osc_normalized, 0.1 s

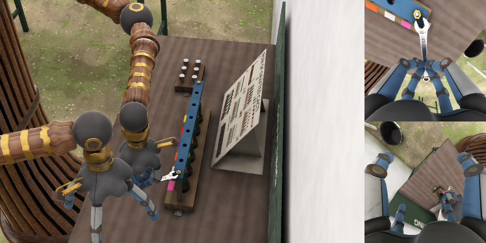R 557 -594 380, 0 0 -100, 0 100 0, 195, tips 0 -110 179, 109 0 179, 0 109 179, -109 0 179. L 574 -369 205, 1 1 -100, 94 -33 0, 5, tips 0 12 178, 14 -2 178, 2 -13 177, -13 3 177. Base. Camera 858 -1196 1328, -13 69 -71, 99 17 -2

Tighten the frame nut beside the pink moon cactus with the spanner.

[0.000, 0.000, 0.000, 0.000, 0.000, 0.000, -1.00, 0.000, 0.000, 0.000, 0.000, 0.000, 0.000, 0.000, 0.000, 0.000, 0.000, 0.000, 0.000, 0.015, 0.018, -0.003, 0.000, 0.000, 0.000, 1.00, 0.000, 0.000, 0.000, 0.000, 0.000, 0.000, 0.000, 0.000, 0.000, 0.000, 0.000, 0.000, 0.000, 0.000, 0.000]
